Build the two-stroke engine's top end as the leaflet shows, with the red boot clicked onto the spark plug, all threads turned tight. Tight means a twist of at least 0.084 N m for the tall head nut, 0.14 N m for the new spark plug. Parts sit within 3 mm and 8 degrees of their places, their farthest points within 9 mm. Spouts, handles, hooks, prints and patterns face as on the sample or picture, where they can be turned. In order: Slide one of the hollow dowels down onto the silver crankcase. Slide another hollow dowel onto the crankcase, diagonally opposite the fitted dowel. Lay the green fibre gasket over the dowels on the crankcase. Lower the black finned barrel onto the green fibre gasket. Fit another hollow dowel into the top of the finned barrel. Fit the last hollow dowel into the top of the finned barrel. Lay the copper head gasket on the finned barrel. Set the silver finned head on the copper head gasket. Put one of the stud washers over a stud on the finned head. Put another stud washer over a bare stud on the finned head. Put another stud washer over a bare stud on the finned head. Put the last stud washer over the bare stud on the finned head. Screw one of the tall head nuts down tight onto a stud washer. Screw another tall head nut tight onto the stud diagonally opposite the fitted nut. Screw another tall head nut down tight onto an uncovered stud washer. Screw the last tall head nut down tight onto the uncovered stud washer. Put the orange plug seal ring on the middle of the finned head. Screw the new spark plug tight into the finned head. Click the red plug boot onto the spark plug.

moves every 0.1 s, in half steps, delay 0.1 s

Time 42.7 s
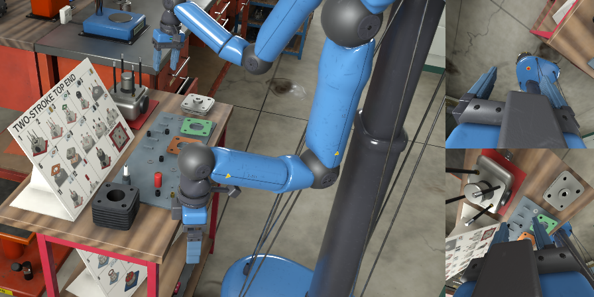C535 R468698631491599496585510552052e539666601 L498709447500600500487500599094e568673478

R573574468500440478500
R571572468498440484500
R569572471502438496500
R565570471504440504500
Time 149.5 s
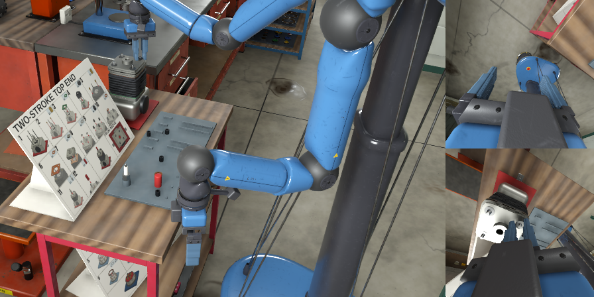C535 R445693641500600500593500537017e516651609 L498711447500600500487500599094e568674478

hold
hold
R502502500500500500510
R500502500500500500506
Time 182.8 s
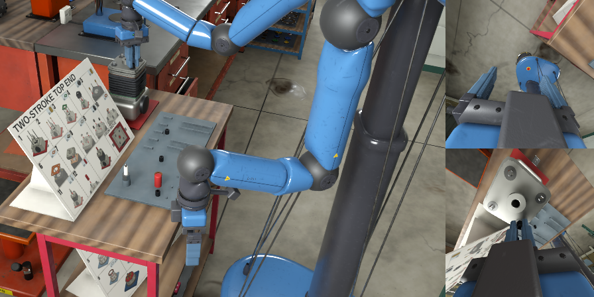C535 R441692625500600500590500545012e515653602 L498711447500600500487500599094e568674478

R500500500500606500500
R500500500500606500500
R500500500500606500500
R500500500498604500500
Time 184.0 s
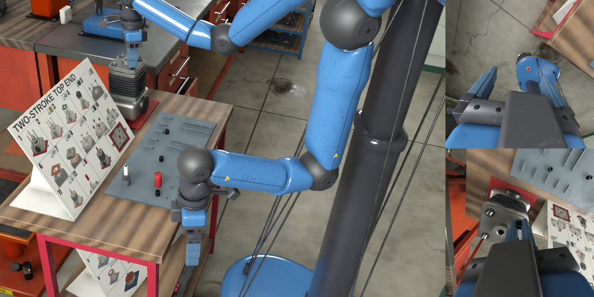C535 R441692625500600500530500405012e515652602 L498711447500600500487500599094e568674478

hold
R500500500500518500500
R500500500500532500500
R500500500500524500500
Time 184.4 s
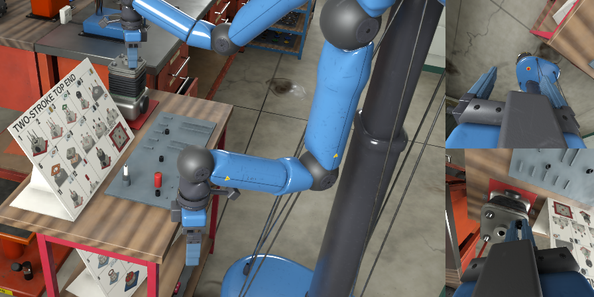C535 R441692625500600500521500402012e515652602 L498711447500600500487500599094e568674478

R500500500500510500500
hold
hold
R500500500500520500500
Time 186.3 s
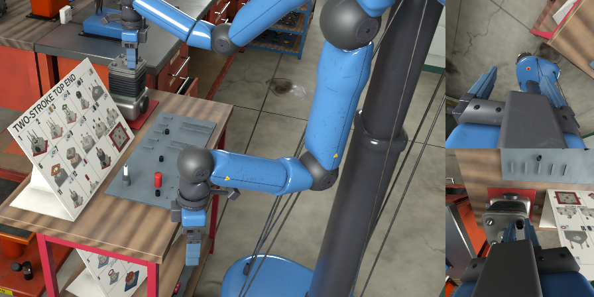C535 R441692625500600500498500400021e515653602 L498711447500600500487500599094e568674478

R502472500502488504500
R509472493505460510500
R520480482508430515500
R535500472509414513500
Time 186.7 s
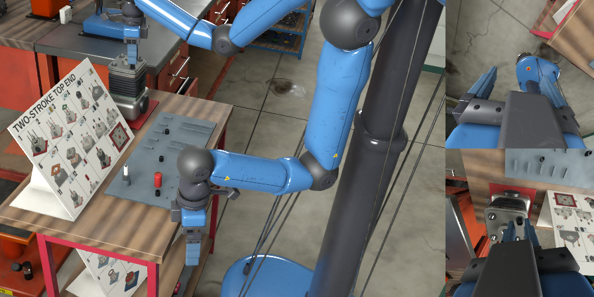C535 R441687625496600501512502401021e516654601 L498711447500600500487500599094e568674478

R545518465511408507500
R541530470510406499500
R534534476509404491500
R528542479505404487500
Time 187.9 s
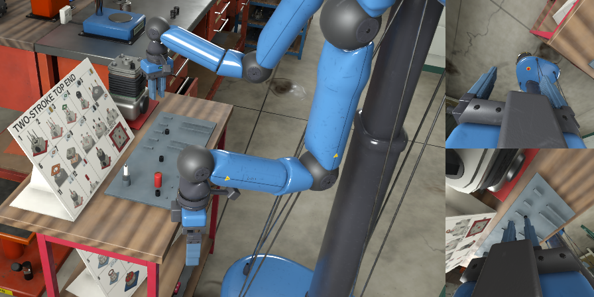C535 R463712608500600500576500565021e540669591 L498711447500600500487500599094e568674478

R528550479500406500500
R528548479500410500500
R524544481500420500500
R519532488500440500500
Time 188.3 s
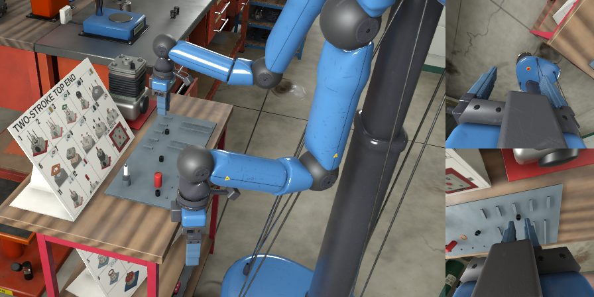C535 R469723604500600500516500599021e548671589 L498711447500600500487500599094e568674478

R513520493500462500500
R506508495500482500500
R500502498500494500500
hold
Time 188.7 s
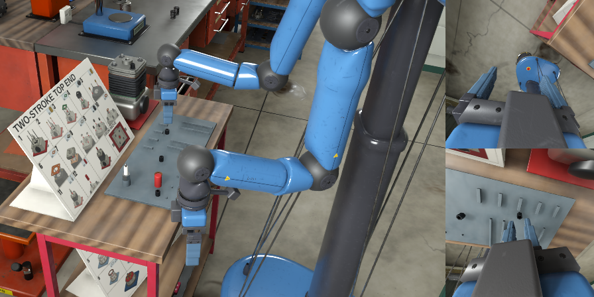C535 R472728602500600500484500599021e551672588 L498711447500600500487500599094e568674478

hold
hold
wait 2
R502510500
R502524500
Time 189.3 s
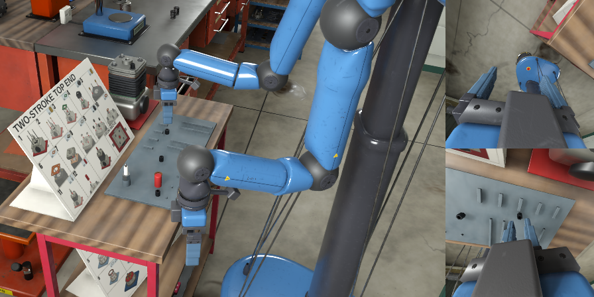C535 R472728602500600500484500599021e551672588 L498711447500600500487500599094e568674478

R500536500500502500500
R500542500
R500534500
R500520500
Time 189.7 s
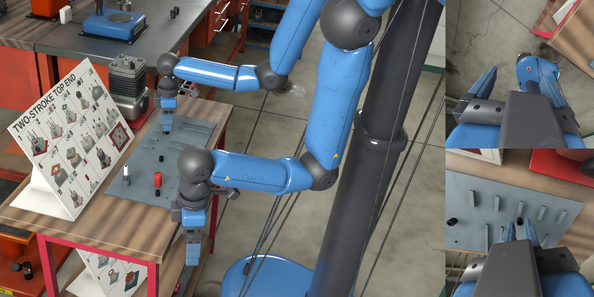C535 R472736602500600500485500599021e551672588 L498711447500600500487500599094e568674478

R500508500
R500502500
hold
R500500500500500500479
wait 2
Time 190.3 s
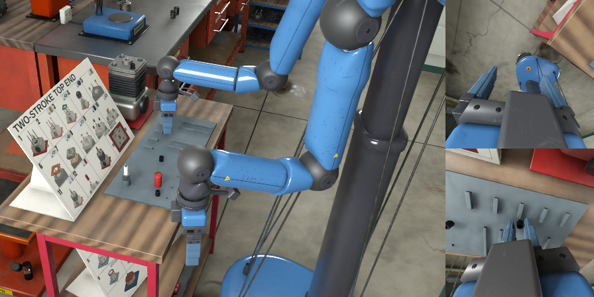C535 R472738602500600500485500599021e550672588 L498711447500600500487500599094e568674478

hold
hold
hold
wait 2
R498484502500498500500
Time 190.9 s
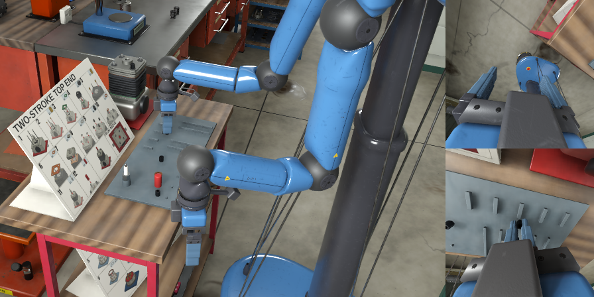C535 R472738602500600500485500599012e550672588 L498711447500600500487500599094e568674478

R496466504500492500500
R486448516500470500500
R475432527500448500500
R467420534500436500500
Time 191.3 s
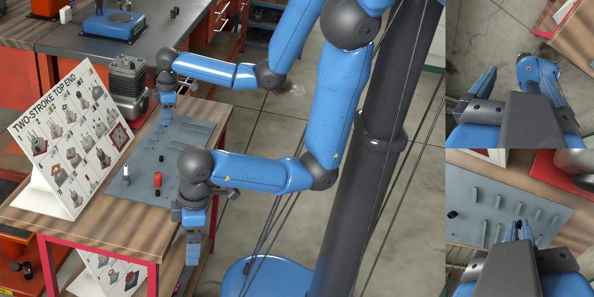C535 R470730604500600500469500595012e549672588 L498711447500600500487500599094e568674478

R466416536500430498500
R464412536500426498500
R464412536502426500500
R463412534505426506500
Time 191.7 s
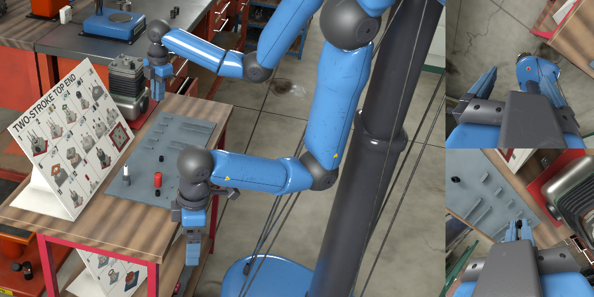C535 R462711612500600500424500566012e539668592 L498711447500600500487500599094e568674478

R462412536505426514500
R460414538510426517500
R456416541514424517500
R449432550513420509500
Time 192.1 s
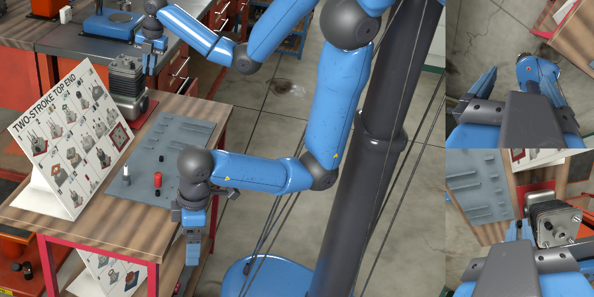C535 R453691620489599503402489514012e531664596 L498711447500600500487500599094e568674478

R442454558512416497500
R442482560504424485500
R446502558497434476500
R448512556498438478500
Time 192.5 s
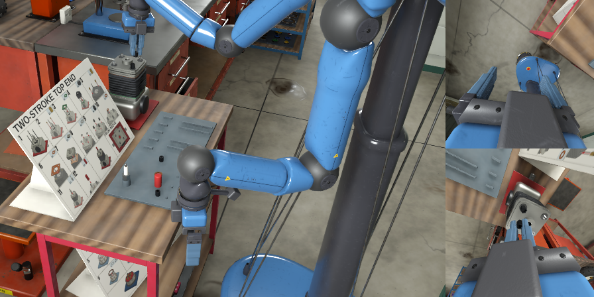C535 R441684632493600502410495457012e518654604 L498711447500600500487500599094e568674478

R448514556499440490500
R455512547500448500500
R467508534500462502500
R482506518500478502500
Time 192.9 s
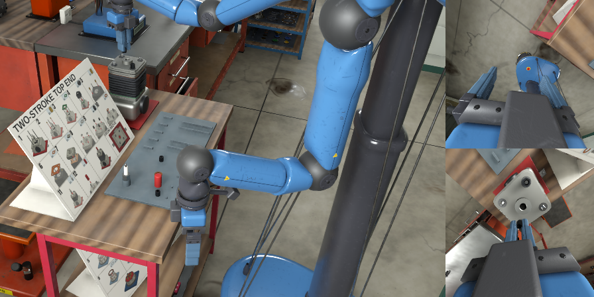C535 R430686644501600500435500424012e504638612 L498711447500600500487500599094e568674478

R493504507
hold
hold
hold
R500502500
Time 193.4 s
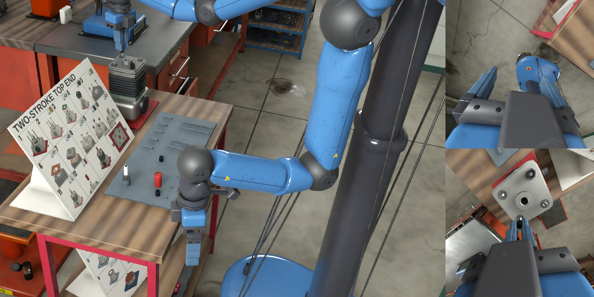C535 R429687645500600500440500420012e502635614 L498711447500600500487500599094e568674478

R500506500
R500510500502500500500
R500512500
R500510500
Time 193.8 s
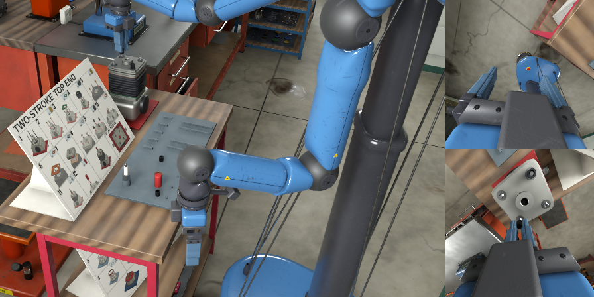C535 R429689645500600500440500420012e502635614 L498711447500600500487500599094e568674478

R500508500
hold
R500502500
hold
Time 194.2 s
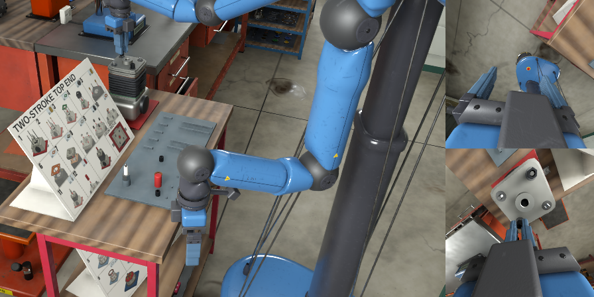C535 R429690645500600500440500420012e502635614 L498711447500600500487500599094e568674478

hold
R500502500500550500500
R500502500500600500500
R500502500500618500500
R500502500500618500500
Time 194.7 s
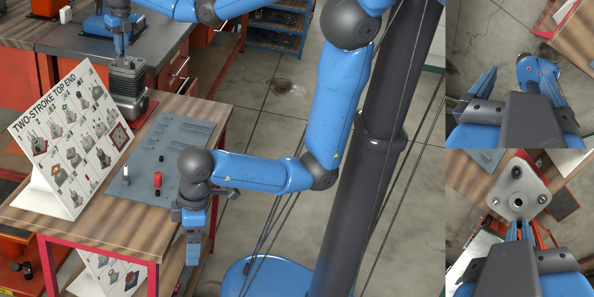C535 R429690645500600500415500447012e502635614 L498711447500600500487500599094e568674478

R500502500500618500500
R500502500500620500500
R500502500500620500500
R500502500500618500500
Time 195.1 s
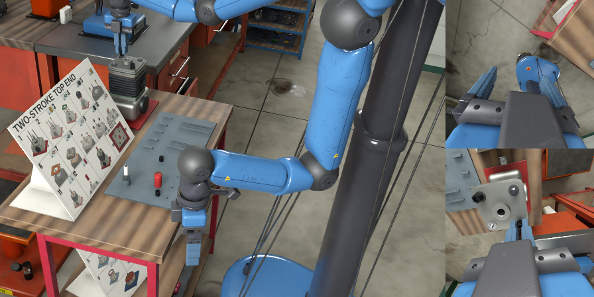C535 R429690645500600500406500534012e502634614 L498711447500600500487500599094e568674478

R500502500500618500500
R500502500500618500500
R500502500500618500500
R500502500500618500500
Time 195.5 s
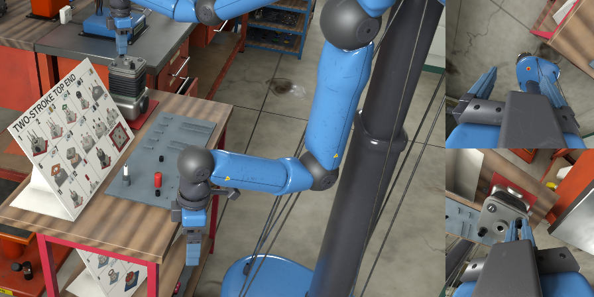C535 R429690645500600500468500595012e502635614 L498711447500600500487500599094e568674478

R500502500500618500500
R500502500500618500500
R500502502500618500500
R500502502500618500500
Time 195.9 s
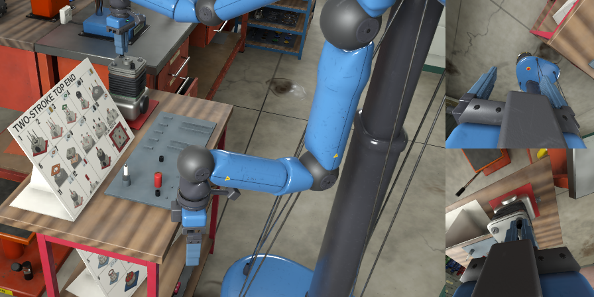C535 R429690645500600500554500584012e502635614 L498711447500600500487500599094e568674478

R500502502502618500500
R500502502502618500500
R500502500500618500500
R500502502500618500500
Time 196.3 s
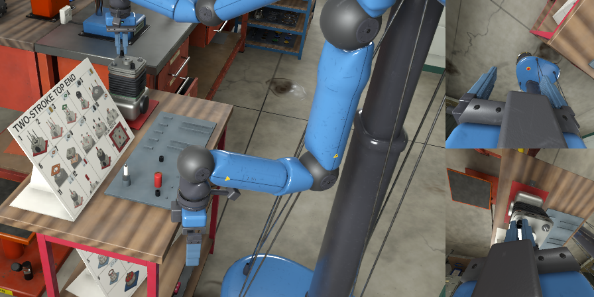C535 R429690645500600500599500511012e502635614 L498711447500600500487500599094e568674478

R500502502500618500500
R500502502500618500500
R500502502500618500500
R500502502500618500500
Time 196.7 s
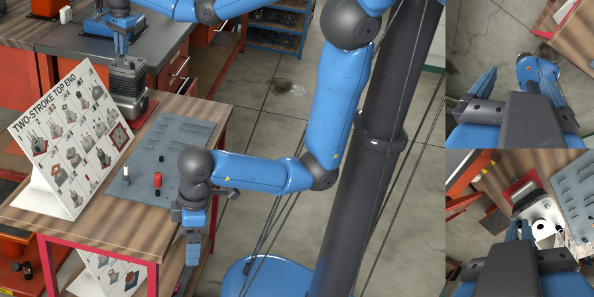C535 R429690645500600500571500429012e502634614 L498711447500600500487500599094e568674478

R500502502502618500500
R500502502502610500510
R500502500500570500507
hold
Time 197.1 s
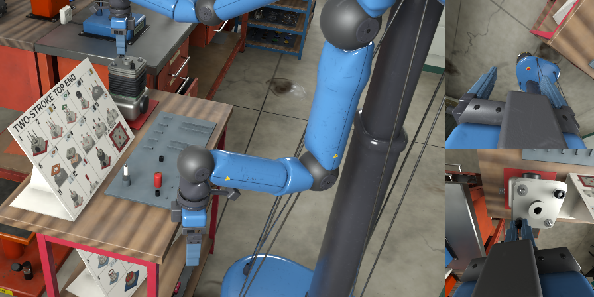C535 R429690645500600500492500400012e502634614 L498711447500600500487500599094e568674478

hold
hold
hold
R502498500500492500500
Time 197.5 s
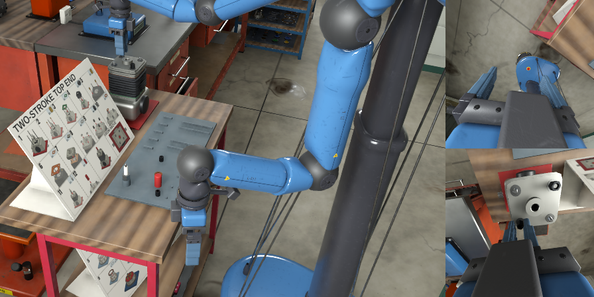C535 R429691645500600500481500402019e502635614 L498711447500600500487500599094e568674478

R502498500500452500500
R500500500500408500500
R500500500500390500500
R500498500500386500500
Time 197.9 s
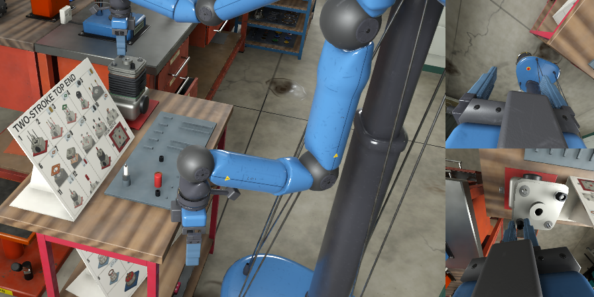C535 R429691645500600500516500401019e502635614 L498711447500600500487500599094e568674478

R500498500500384500500
R500500500500384500500
R500500500500386500500
R500500500500386500500
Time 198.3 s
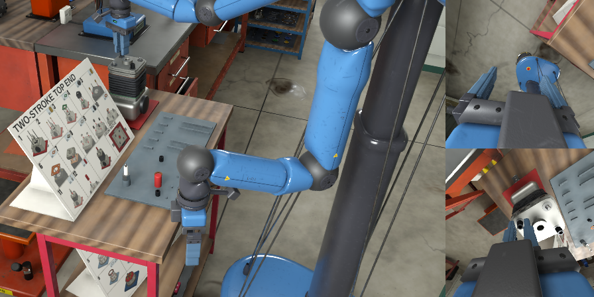C535 R429691645500600500586500449019e502635614 L498711447500600500487500599094e568674478

R500498500500386500500
R500498500500384500500
R500500500500384500500
R502500500500386498500
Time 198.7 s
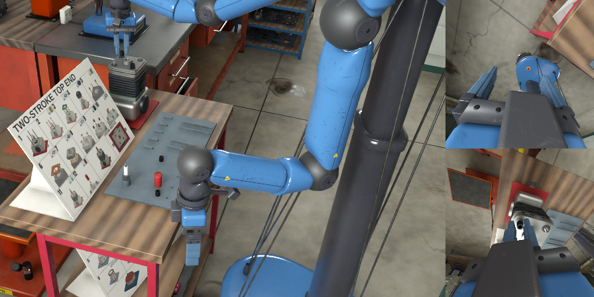C535 R429691645500600501594500533019e502635614 L498711447500600500487500599094e568674478

R502500500500386498500
R500498500500386500500
R500498500500384500500
R500500500500384500500
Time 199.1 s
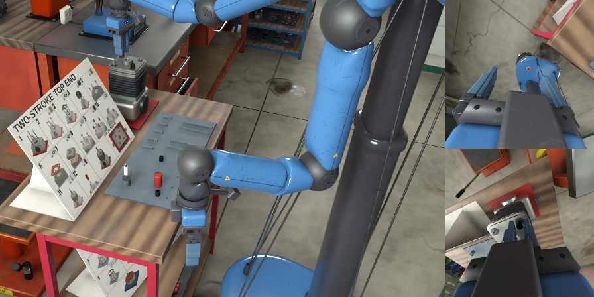C535 R429691645500600500536500593019e502635614 L498711447500600500487500599094e568674478

R500500500500386500500
R500500500500386498500
R500498500500386498500
R500498500500384500500
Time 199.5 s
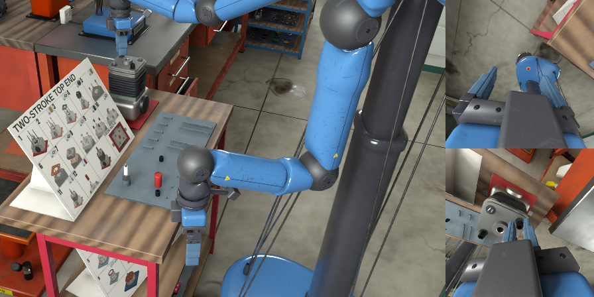C535 R429691645500600500451500587019e502635614 L498711447500600500487500599094e568674478

R502500500500384500500
R502500500500386500500
R500498500500386500500
R500500500500394500481
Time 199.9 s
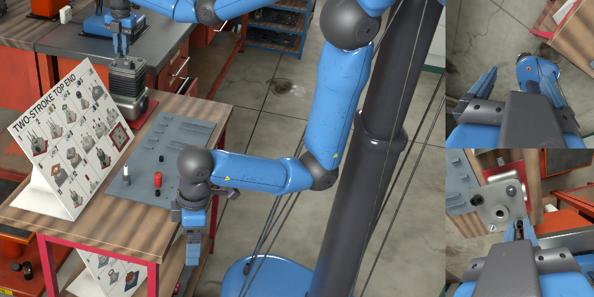C535 R429691645500600500402500518019e502635614 L498711447500600500487500599094e568674478

R500500500500434500500
R500500500500476500500
hold
hold
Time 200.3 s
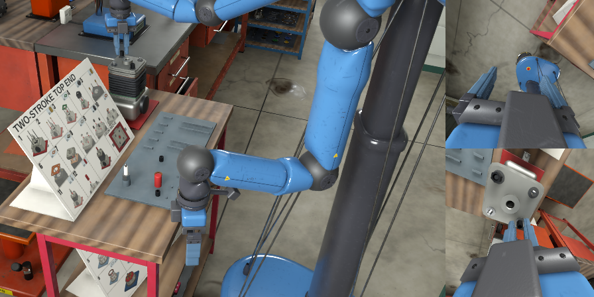C535 R429691645500600500405500467014e502635614 L498711447500600500487500599094e568674478

hold
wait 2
R500498500500548500500
R500498500500598500500
R500498500500614500500
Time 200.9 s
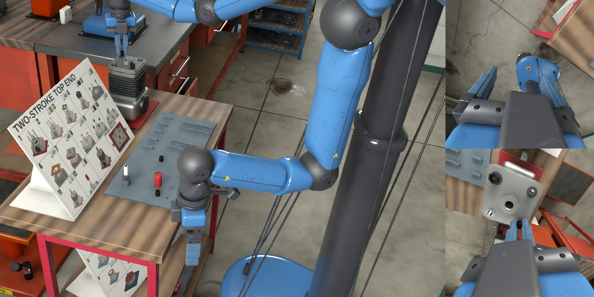C535 R429691645500600500402500482012e502635614 L498711447500600500487500599094e568674478

R500498500500614500500
R500498500500614500500
R500498500500614500500
R500498500500614500500
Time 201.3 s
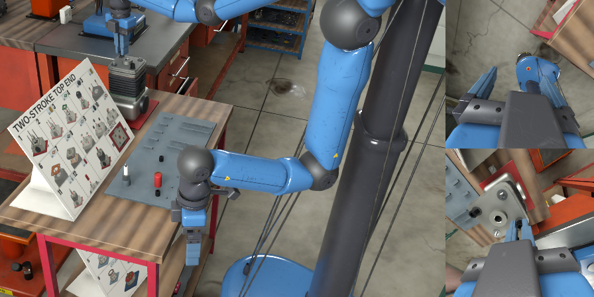C535 R429691645500600500422500563012e502635614 L498711447500600500487500599094e568674478

R500498500500616500500
R500498500502616500500
R498498500502614500500
R498498500500614502500
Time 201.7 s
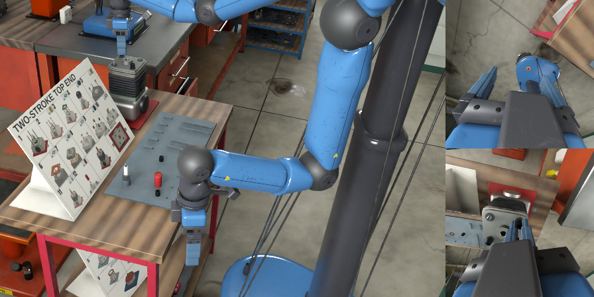C535 R429691645501600500498500600012e502635614 L498711447500600500487500599094e568674478

R498498500500616502500
R498498502500616500500
R500498502500614500500
R500498502502614502500
